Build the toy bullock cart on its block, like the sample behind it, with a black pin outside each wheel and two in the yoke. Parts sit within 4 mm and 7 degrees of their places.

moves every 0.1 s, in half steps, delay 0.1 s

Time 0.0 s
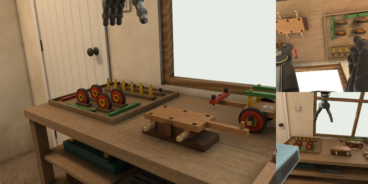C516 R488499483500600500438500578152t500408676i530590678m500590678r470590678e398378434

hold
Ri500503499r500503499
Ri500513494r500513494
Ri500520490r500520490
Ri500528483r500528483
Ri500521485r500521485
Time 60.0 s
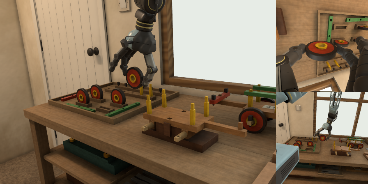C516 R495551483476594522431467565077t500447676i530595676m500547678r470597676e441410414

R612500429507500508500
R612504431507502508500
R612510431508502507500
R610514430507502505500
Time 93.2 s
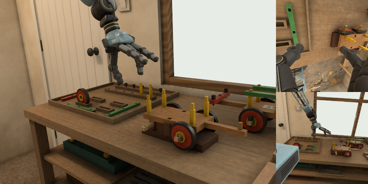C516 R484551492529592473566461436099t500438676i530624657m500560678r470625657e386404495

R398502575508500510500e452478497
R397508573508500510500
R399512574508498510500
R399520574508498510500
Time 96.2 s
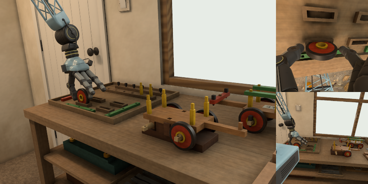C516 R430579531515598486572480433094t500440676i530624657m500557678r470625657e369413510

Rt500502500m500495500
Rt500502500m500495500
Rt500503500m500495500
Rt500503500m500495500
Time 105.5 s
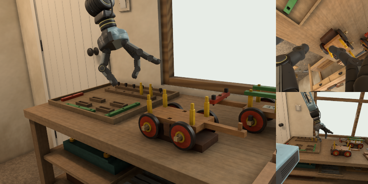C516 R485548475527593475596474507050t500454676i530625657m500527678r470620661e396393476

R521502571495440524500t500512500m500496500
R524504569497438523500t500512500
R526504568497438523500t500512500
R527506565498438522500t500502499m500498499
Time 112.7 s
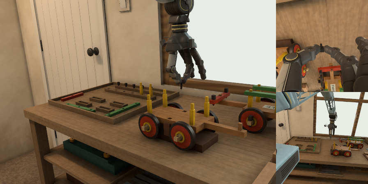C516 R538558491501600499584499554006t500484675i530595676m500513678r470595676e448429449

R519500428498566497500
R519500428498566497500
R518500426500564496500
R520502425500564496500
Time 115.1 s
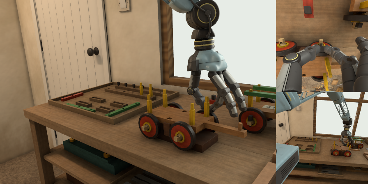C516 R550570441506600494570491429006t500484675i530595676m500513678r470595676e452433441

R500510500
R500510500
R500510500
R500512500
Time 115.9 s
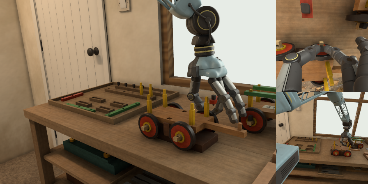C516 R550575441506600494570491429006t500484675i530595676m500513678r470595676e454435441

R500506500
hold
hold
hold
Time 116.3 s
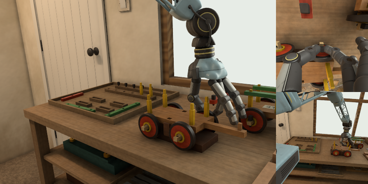C516 R550576441506600494570491429006t500484675i530595676m500513678r470595676e454436441

hold
Rt500509497m500485494
Rt500499500m500499500
Rm500501500
R499502498
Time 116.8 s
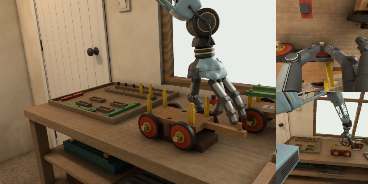C516 R550576441506600494570491429007t500484675i530595676m500514678r470595676e454436441

Rt500500499m500500499
Rt500499499m500500499
Rt500495500i500502499m500504500r500502499
Rt500493501i500515492m500507500r500515492
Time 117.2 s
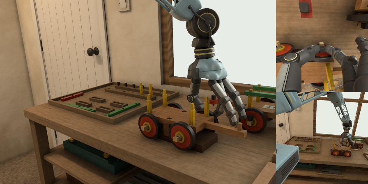C516 R550576441506600494570491429010t500482675i530595676m500516678r470595676e454436441

Ri500517491m500506500r500517491
Ri500516490m500503500r500516490
Ri500515489r500514490
Ri500513490r500512491
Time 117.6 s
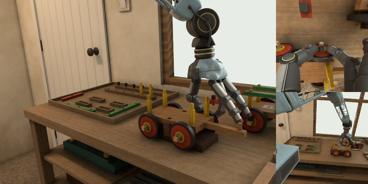C516 R550576441506600494570491429022t500476676i530611668m500522678r470611668e454436441

Rr500509492
Ri500505496
Rr500503497
R501492502
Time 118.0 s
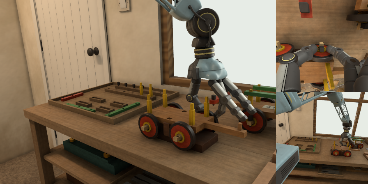C516 R550576441506600494570491429023t500476676i530624658m500522678r470620661e454436441

R502478503r500505496
R505462504r500505496
R505454504t500501500
R503450517500492500500r500501499
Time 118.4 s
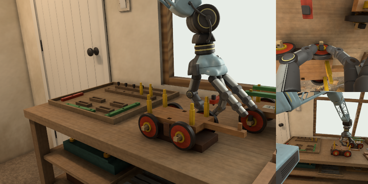C516 R550572441506600494570491429023t500476676i530625657m500522678r470623658e453434441

R497448536499478503500r500501499
R488454561497460504500
R479464582498446505500r500502498
R470476594498436505500
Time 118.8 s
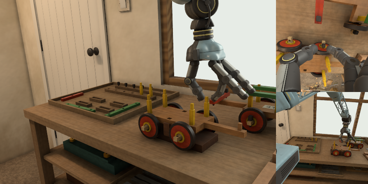C516 R550562448506600495580492441022t500476676i530625657m500522678r470623659e450429443

R470484594498434505500
R471490592498434505500
R472496589501434506500r500503497
R472498586501434506500
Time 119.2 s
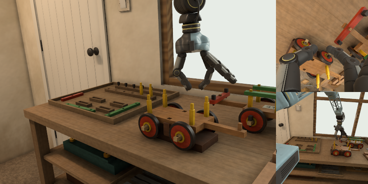C516 R543558468505600496599495484022t500476676i530625657m500522678r470623659e447426447

R472500582500434504500
R472502582500434504500
R472502582503434505500
R473502579503434505500
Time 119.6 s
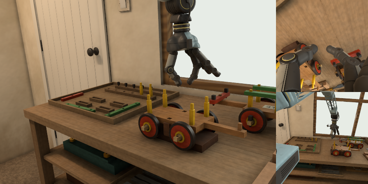C516 R538558485503600497595498532022t500476676i530625657m500522678r470622659e446426450

R475504578502434503500
R473506579502434503500
R474506581504434503500
R473506579504436503500
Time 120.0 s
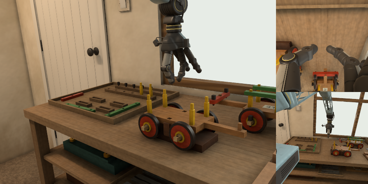C516 R532559502500600499569500573022t500476676i530625657m500522678r470622659e447429452

R473508579504436503500
R471510580504434503500
R473512579504434500500
R474512581504434500500
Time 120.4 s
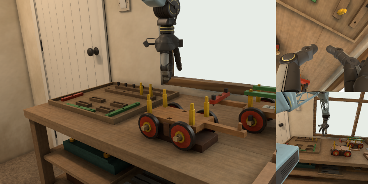C516 R526560519498600501527499596022t500476676i530625657m500522678r470622659e448434456

R470512583505434502500
R470516585505434502500
R469518588504434500500
R470522590506436499500
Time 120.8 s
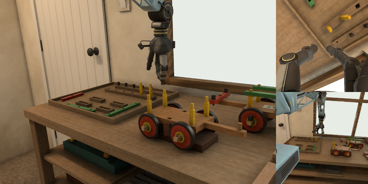C516 R520563536496600503479496598022t500476676i530625657m500522678r470622659e449442462

R468526591506436499500
R470530583506442499500
R475532574504450500500
R480534555504466500500
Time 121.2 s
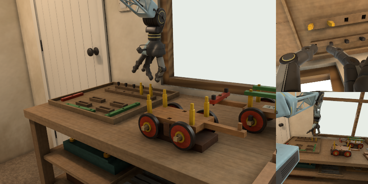C516 R514568555495600505438493578022t500476676i530625657m500522678r470622659e449453470

R490534528
R496524509
hold
R500502500
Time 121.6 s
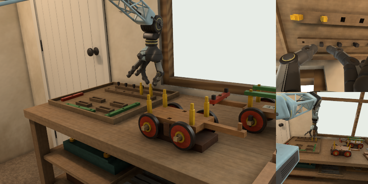C516 R511575562494600505427492568022t500476676i530625657m500522678r470622659e449461475

R500500500
hold
R500508500
R499520503
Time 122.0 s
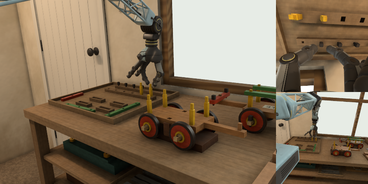C516 R511575562494600506427492568022t500476676i530625657m500522678r470622659e449461475

R499530503e506526503
R499528503
R502518499
R499508498
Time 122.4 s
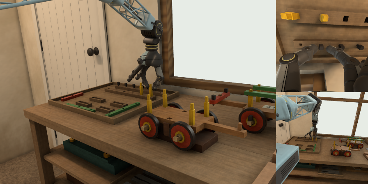C516 R511581563494600506427492568022t500476676i530625657m500522678r470622659e450465476

hold
R500500500
Rt500503500m500497500r500502498
Rt500504500m500496500
Rt500504500m500496500
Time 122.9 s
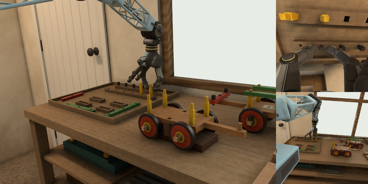C516 R511581563494600506427492568021t500477676i530625657m500521678r470622659e450465476

Rt500504500m500496500r500503497
Rt500504500m500496500
Rt500504500m500496500
Rt500504500m500496500
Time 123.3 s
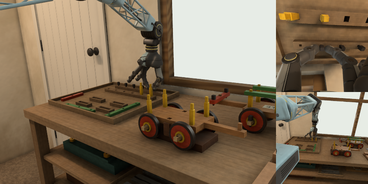C516 R511581563494600506427492568011t500482676i530625657m500516678r470621660e450465476

Rt500502499m500496498
Rt500509496i500494505m500485493r500501499
Rt500516493i500493506m500475488r500497503
Rt500518492i500493506m500474487r500493505
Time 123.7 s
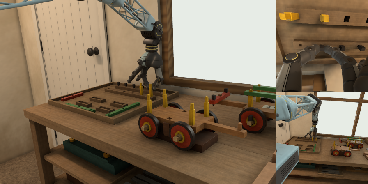C516 R511581563494600506427492568007t500483675i530622659m500514677r470620661e450465476

Rt500518492i500492506m500474487r500492506
Ri500492506r500492506
Ri500492506r500492505
Ri500492505r500494504
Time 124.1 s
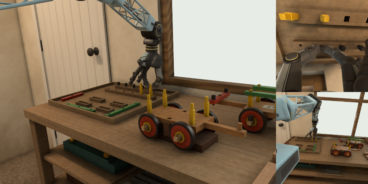C516 R511581563494600506427492568006t500484675i530613667m500513677r470611668e450465476

R500490500i500492505
R500474500i500493504r500495503
R500456500i500493504r500496502
R499446498
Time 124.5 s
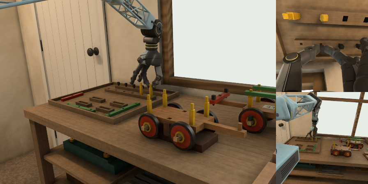C516 R511578563494600506427492568006t500484675i530604672m500513677r470604672e450464476

R501438493498506501500i500496502r500498501
R501430481498518501500i500497501r500497502
R503424457496534500500
R504422425496548500500i500497501r500498501
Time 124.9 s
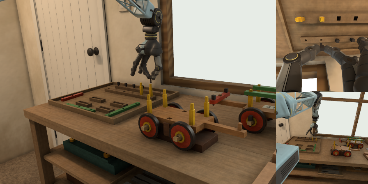C516 R511565560495600505433492574006t500484675i530598675m500513677r470601674e448455473

R505430401494558501500i500497501m500474488r500500499
R504442388495564503500
R503456386495564503500r500499500
R505466385494564501500r500495502
